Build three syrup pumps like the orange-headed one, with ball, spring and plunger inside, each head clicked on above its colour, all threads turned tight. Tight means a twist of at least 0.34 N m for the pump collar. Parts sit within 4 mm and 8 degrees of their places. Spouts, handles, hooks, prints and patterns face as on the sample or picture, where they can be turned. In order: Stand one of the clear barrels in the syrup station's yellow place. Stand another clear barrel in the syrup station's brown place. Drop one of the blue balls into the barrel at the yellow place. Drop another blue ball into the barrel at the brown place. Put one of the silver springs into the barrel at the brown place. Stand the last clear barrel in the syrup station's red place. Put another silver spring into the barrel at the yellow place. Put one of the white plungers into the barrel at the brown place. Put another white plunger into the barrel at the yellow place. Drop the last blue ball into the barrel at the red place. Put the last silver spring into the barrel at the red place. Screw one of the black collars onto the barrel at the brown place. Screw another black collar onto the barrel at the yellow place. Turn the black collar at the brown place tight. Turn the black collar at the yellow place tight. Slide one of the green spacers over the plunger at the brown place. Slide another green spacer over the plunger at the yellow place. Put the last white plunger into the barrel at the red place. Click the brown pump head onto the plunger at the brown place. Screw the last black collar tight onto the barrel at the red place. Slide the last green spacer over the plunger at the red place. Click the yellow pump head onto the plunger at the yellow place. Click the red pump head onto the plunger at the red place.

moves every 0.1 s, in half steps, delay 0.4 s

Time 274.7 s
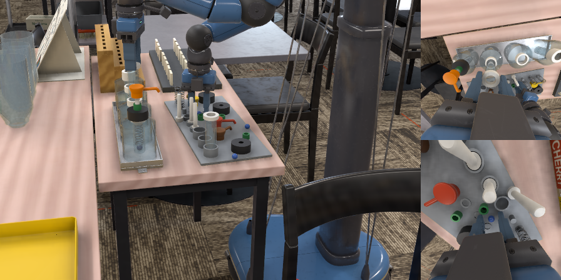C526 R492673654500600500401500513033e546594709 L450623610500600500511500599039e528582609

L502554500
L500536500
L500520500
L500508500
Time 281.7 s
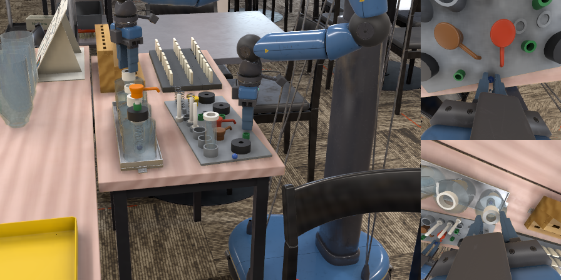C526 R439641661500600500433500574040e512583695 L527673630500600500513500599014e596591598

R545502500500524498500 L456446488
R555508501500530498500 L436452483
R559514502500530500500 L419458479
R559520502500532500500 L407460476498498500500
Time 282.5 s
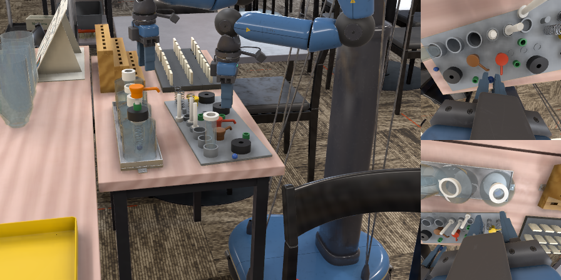C526 R455640661500600500456500590040e523588699 L509654626500600501513499599014e589593604

R567534501500534498500 L403468475
R563532502498534500500 L403468475
R555528501498530500500 L401472475
R547524501500526500500 L403476475498498501500
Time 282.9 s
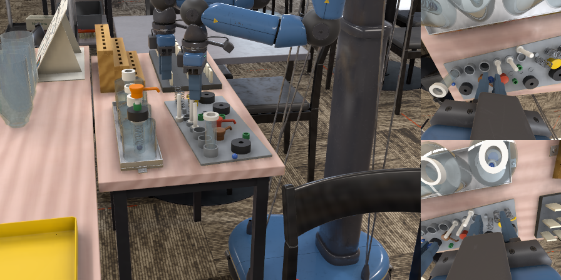C526 R468647661499600500481500598040e535592703 L488646620500600500512500599014e569594609

R535516500500518500500 L413484478
R522510501500512500500 L426492481
R510504500 L450500486
L469506491
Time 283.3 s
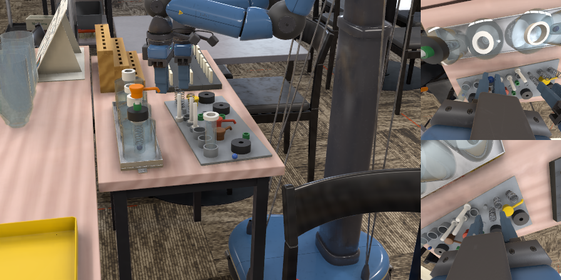C526 R482654662500600500506500600040e545594709 L466640614501600500511500599014e547590610

L485514494
L496516499
R500500500 L502510500500498500500
hold
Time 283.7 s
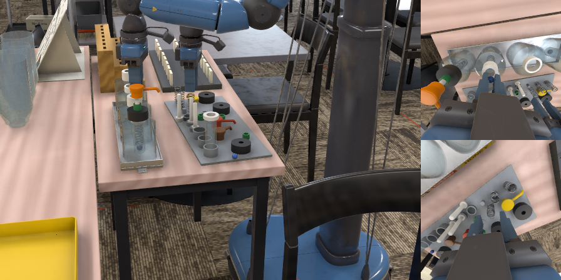C526 R486656662499600500514500599040e549594711 L451639610500600500511500599014e532584609

L500500500
hold
R500500500
R500506500
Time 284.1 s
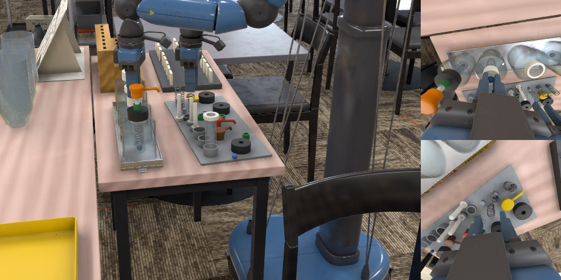C526 R486656662500600500513500599040e549594711 L450641610500600500510500599014e530583609

R500514500
R500518500
R498520500
R500520500
R500520500
R500516500
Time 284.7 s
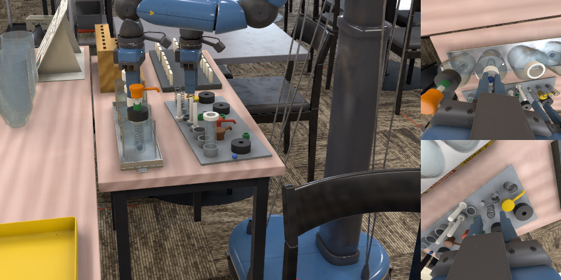C526 R486657662500600500513500599040e548594711 L450641610500600500510500599014e530583609

R500510500
hold
hold
hold
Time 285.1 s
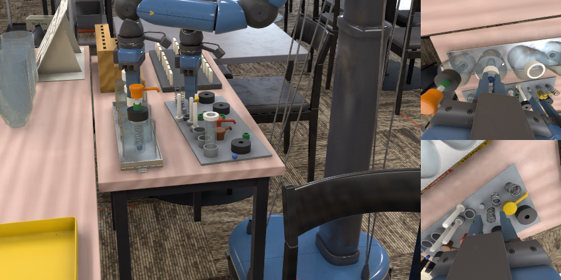C526 R486662662500600500513500599040e548594711 L450641610500600500510500599014e530583609

R500500500500500498478 L500500500500500500540
L500500500500500500540
L500498500500500500540
L500498500500500500540
L500500500500500500531
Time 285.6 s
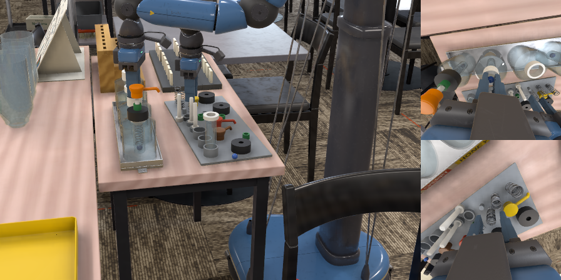C526 R486663662500600500513500599040e548594711 L450641610500600500510500599014e530583609

hold
hold
hold
L502498500
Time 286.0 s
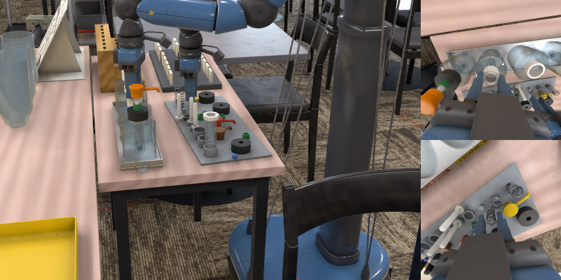C526 R486664662500600500513500599021e548594711 L450641610500600500510500599041e530583609

L502494500
R500498500 L502488500
R500494500 L502482500
R500484500 L510484500
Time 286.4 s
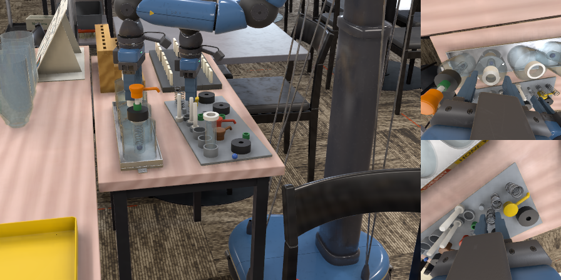C526 R486664662500600500513500599021e548594711 L450642610500600500510500599058e530583609

R500472500 L523490499
R497454495500498500500 L542496495500502500500
R494434488500496500500 L563502492
R487426478500492500500 L577504485
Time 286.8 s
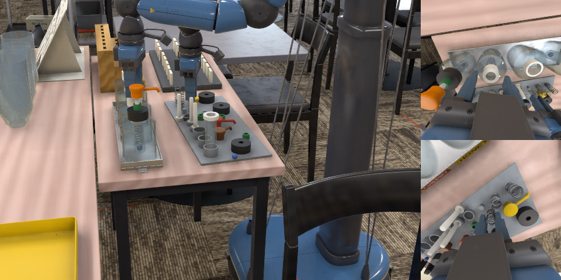C526 R486663662500600500513500599021e548594711 L450639610500600500510500599058e530583609

R477428466500488500500 L589506478500502500500
R467434449500482500500 L595508471
R456444434500476500500 L592510466
R449454427500474500500 L588508459500502500500
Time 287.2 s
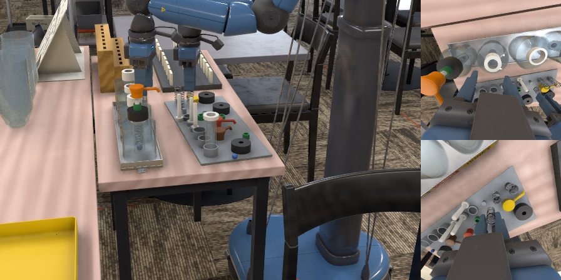C526 R485653661500600500512500599021e547594710 L459638609500600500511500599058e539587609

R446464422500472500500 L585508452
R445470419500470500500 L577508452500502498500
R443474419500470500500 L564506455
R443478417500468500500 L547504464
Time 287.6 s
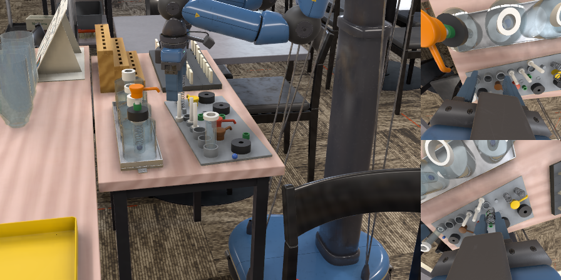C526 R477638650500600500498500600021e537592701 L480640603500600500512500599058e559593607

R443482419498470500500 L528504476
R448486424498472500500 L515502487
R454492434500476502500 L505500495
R464498451500482502500
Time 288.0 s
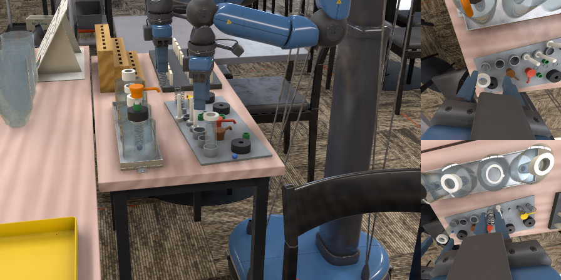C526 R465631632500600500476500597021e522585686 L497641593500600500513500599058e574594608

R477500468498488500500
R488500483498492500500
R496498493
R500500500500500502500
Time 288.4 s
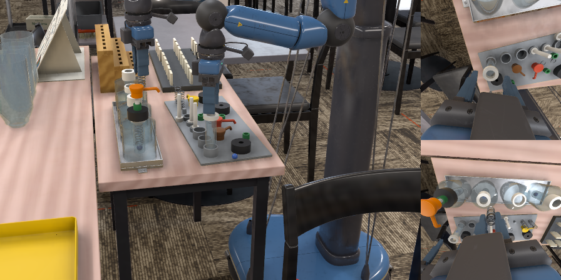C526 R453629615501600501455500589021e510572671 L501642589500600500513500599058e578594609

hold
hold
hold
R502506500 L500508498
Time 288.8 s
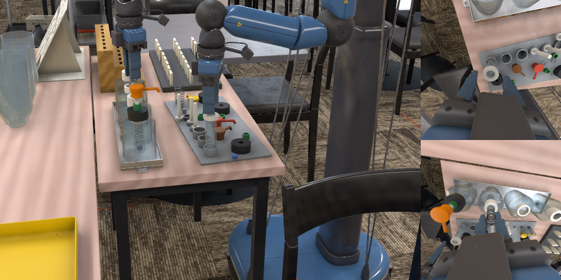C526 R450629610501600500449500586021e506567667 L501642589500600500513500599058e577594609

R502512500 L502516499
R502514500 L502522500
R500512500 L501522502
L500520500
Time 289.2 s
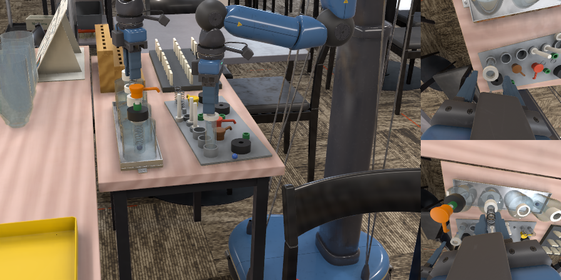C526 R450629610500600500450500586021e506567667 L501642589500600500513500599058e577594609

L500514500
hold
hold
hold
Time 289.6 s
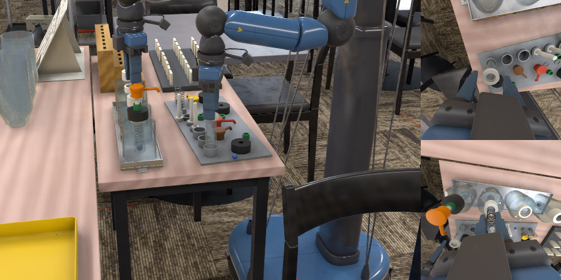C526 R450632610500600500450500586021e506567667 L501646589500600500513500599058e578594609

R502508500
R502516500
R500520500 L500500500
R500522500
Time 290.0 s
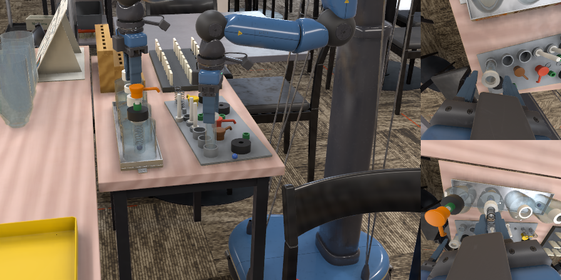C526 R450632610500600500450500586021e506567667 L501648589500600500513500599058e578594609

R500526500
R500528500
R500522500
R500514500
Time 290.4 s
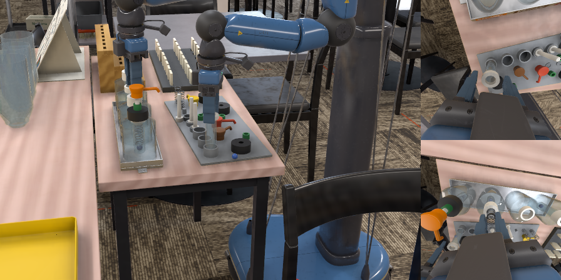C526 R450635610500600500450500586021e506567667 L501648589500600500513500599058e578594609

hold
hold
hold
hold
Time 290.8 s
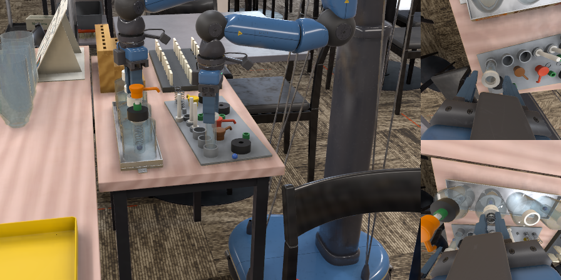C526 R450641610500600500450500586021e505566666 L501648589500600500513500599058e578594609

R500500500500500500519 L500500500500500500478
hold
hold
hold
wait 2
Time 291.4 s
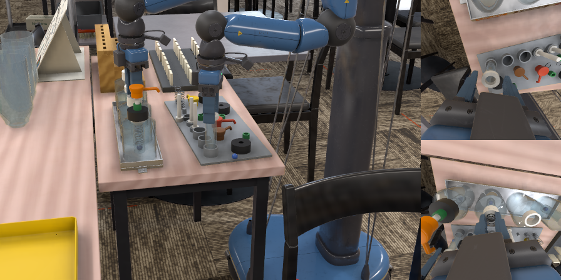C526 R450641610500600500450500586021e505565666 L501648589500600500513500599058e578594609

R500496500 L502498500
R500494500 L502494500
R501488502 L500484500
R503482507500498500500 L500470500
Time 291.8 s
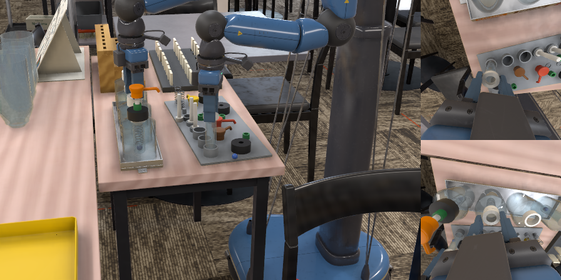C526 R450641610500600500450500586040e505565666 L501648589500600500513500599038e578594609

R506484518500494500500 L498452501500500502500
R513492534500490500500 L495432503
R520502554500484500500 L489424510499500504500
R526508574500478500500 L479430518499500506500
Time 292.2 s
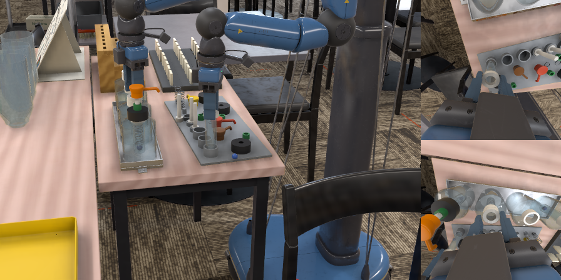C526 R450639611500600500449500586040e505566666 L501646589500600500513500599038e578594609

R531512585500474500500 L466444529499500506500
R534512592500470500500 L449458542500500508500
R534518592500470500500 L432470552500500508500
R530526589502472499500 L422476562501498506500
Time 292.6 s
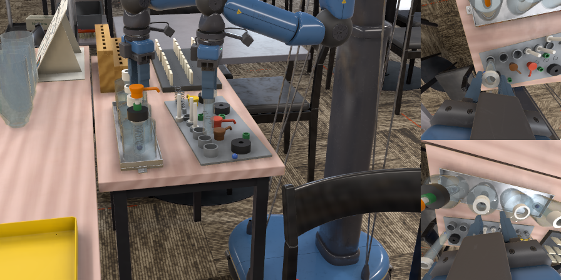C526 R454638620500600500441500581040e510574673 L499631590497600499513501599038e576594609

R530532589502472499500 L419480567503498505500
R532534590500472500500 L419482567
R534534592500472500500 L419482567502500499500
R534534592502472500500 L421482568503498497500
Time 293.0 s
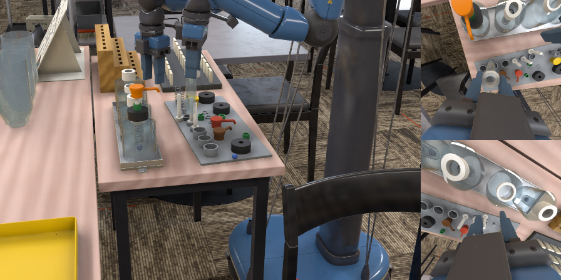C526 R461642640500600499425500566040e522586689 L487622600492600499513502599038e567594607

R531532585502472500500 L421482568501498494500
R528528574500476500500 L421486568500498492500
R521522558500482500500 L426490563500498492500
R514514538500488500500 L434494554501500494500
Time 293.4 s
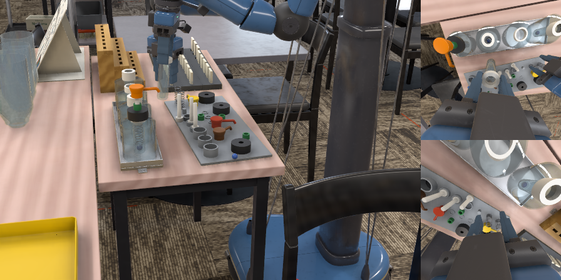C526 R468649660500600500412500548040e534592702 L468618616492600500512501599038e549591610

R508508520502494500500 L449498542501500496500
R504502507502498500500 L467500527
L482500514500500500500
L493498503
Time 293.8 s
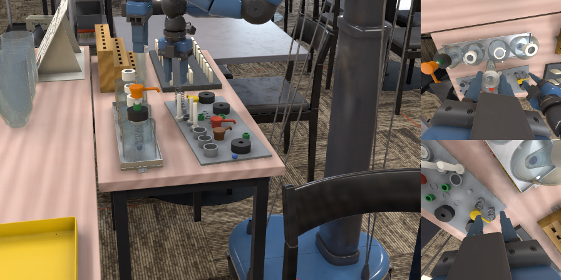C526 R474655676500600500405500532040e545594710 L451616630498600500511500599038e530582616

hold
R500500500
hold
hold
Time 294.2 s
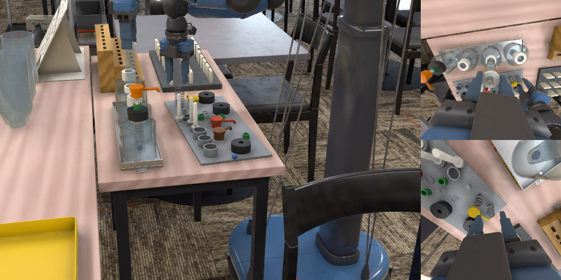C526 R474656677500600500405500531040e547594711 L445616636500600500511500599038e521576620

hold
R498500500
hold
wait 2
R502506500 L502506500
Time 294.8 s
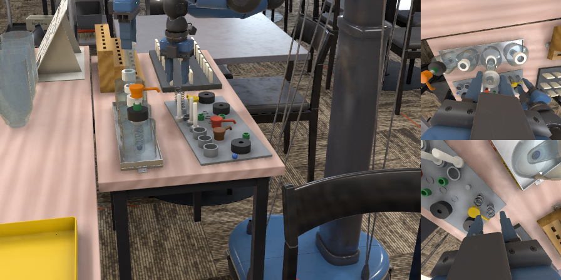C526 R474656677500600500405500531040e547594711 L445616635500600500511500599038e521576620

R502514500 L502512500
R502518500 L502512500
R502520500 L500510500
R502522500 L500510500
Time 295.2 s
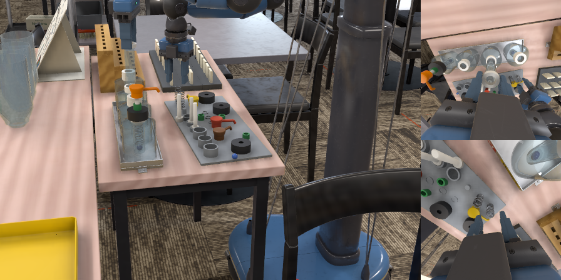C526 R474656677500600500405500531040e546594711 L445616635500600500511500599038e521576620

R500520500 L500510500
R500514500
R500510500
hold
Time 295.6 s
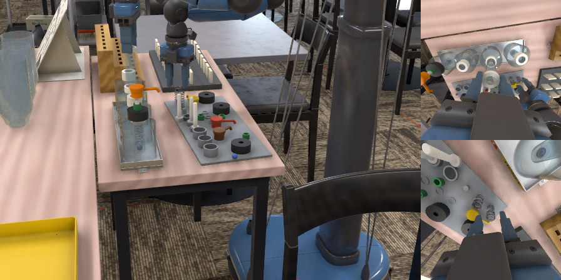C526 R475660677500600500405500531040e546594711 L445619635500600500511500599038e521576619

hold
R500500500
hold
L502502500
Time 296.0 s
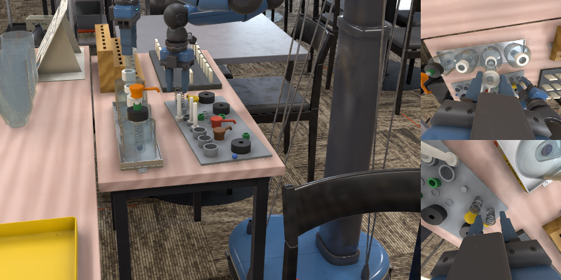C526 R474664677500600500405500531040e546594711 L445620635500600500511500599038e522577619

L502508500
L500518500
L500530500
L500542500
L500558500
L500568500
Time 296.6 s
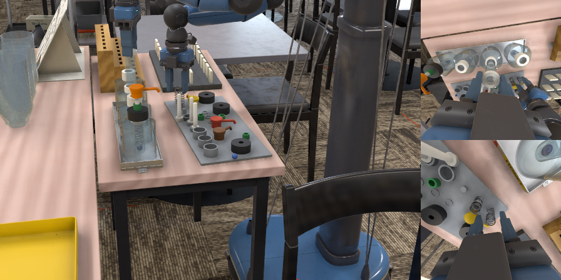C526 R474664677500600500405500531040e546594711 L445621636500600500511500599038e522577619

L502564500
L502554500
L500538500
L500520500
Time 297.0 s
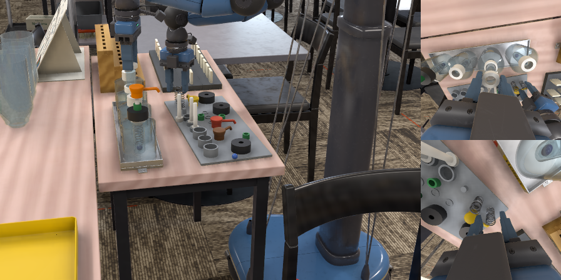C526 R474664677500600500405500531040e546594711 L445633636500600500511500599038e523577619

L500508500
hold
hold
R500500500500500500478 L500498500500500500513
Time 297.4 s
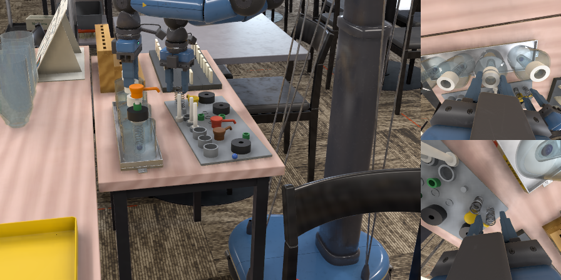C526 R474664677500600500405500531040e546594711 L445643636500600500511500599038e523578619

hold
hold
hold
hold
hold
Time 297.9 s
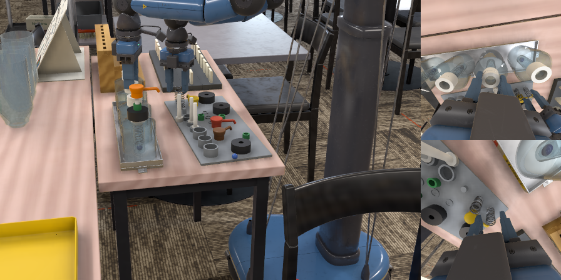C526 R474664677500600500405500531040e546594711 L445644636500600500511500599038e523578619

R502498500
R502496500 L500496500
R500490500 L502492500
R500478500 L504484499
R500462500 L509478498500498500500
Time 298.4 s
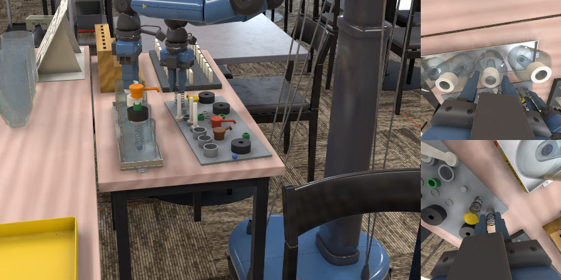C526 R474664677500600500405500531021e546594711 L445644636500600500511500599051e523577619

R498442500500502500500 L519482496
R493428496500504500500 L534494494500498500500
R485428492500508500500 L554504490500496500500
R478436489500512500500 L571514486500492500500
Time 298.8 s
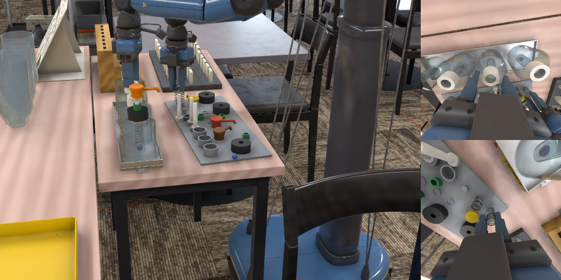C526 R474661677500600500405500531021e546594711 L445642636500600500511500599051e523578619

R467446484500520498500 L584520483500492500500
R454452479500526498500 L593522481500492498500
R446456475500530500500 L595522479500492498500
R444460475500532500500 L593522481500492500500
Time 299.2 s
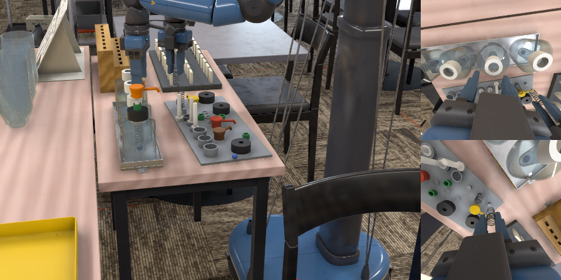C526 R473647676500600500406500534021e545594711 L453640634500600500508500600051e531583617

R442464474500532500500 L584518485500492500500
R443466472500534500500 L571514488500494500500
R441476472500534500500 L549512491500496498500
R440486474500532500500 L530508493
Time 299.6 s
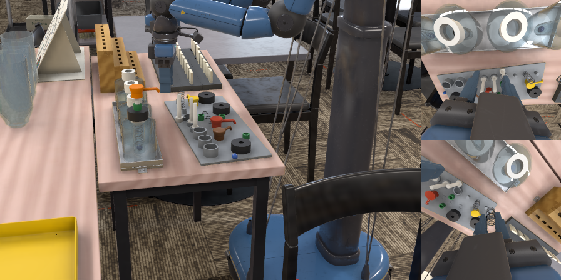C526 R463636672500600500414500551021e534592705 L473645630500600500502500600051e551591613

R446494477500530502500 L513504497500498500500
R457500482500526502500
R470504487500518500500
R481502492500510500500
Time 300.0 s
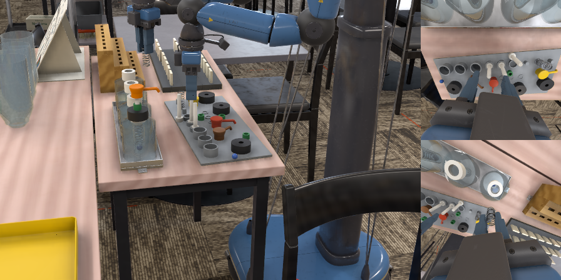C526 R450629666501600500430500571021e520587699 L488648627500600500497500600051e566594610

hold
R500500498
hold
R500500500
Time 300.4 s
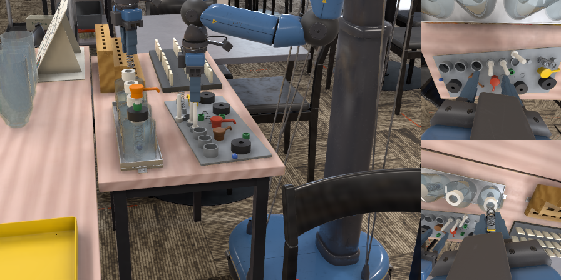C526 R440629662501600500445500584021e512583695 L490649627500600500496500600051e568594609

L500500500500500500478
R500506502
R502514500
R502514500 L500506500
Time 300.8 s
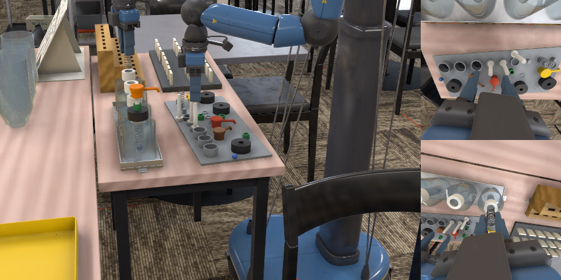C526 R439629661500600500447500585021e511582694 L490649627500600500496500600051e568594610

R500510500 L500514500
R500506500 L500522500
L502526499
L502526500
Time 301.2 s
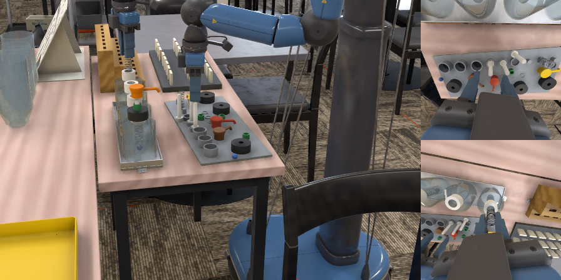C526 R439631661500600500446500584021e511582695 L490649627500600500496500600041e568594610

L502524500
L500518500
L500512500
L500506500
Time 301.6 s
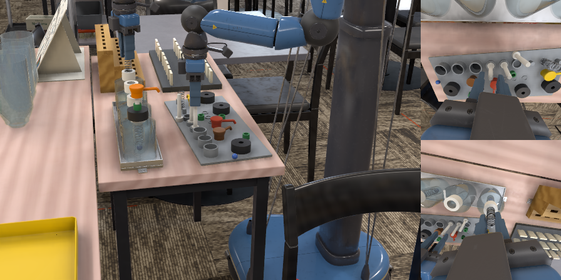C526 R439632661500600500446500584021e511583695 L490654626500600500496500600029e568594609

L500502500
hold
hold
R500508500
